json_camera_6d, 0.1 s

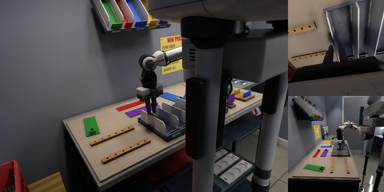R 35 69 867, 9 93 36, 83 -27 48, 18. Base. Camera 484, -9 -93 -36
{"arm": {"position": [0.035, 0.069, 0.867], "rotation": [-0.544, -0.256, 0.799, 0.834, -0.267, 0.483], "gripper": 0.018}, "base": [0.000, 0.000, 0.000]}

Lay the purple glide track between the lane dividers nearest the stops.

{"arm": {"position": [0.036, 0.051, 0.891], "rotation": [-0.544, -0.254, 0.799, 0.834, -0.268, 0.483], "gripper": 0.055}, "base": [0.000, 0.000, 0.000]}
